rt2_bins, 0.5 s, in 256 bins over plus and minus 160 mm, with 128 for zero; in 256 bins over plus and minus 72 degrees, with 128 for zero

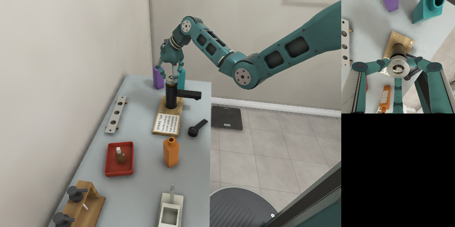R 594 -3 189, 0 0 -100, -88 -48 0, 46, tips 0 -31 151, 27 16 151, -28 16 151. Base. Camera 90 520 713, 48 -50 -72, -71 -70 1

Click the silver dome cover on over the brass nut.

0 127 127 111 128 128 128 201 128 128 128 128 128 128 128 128 128 128 128 128
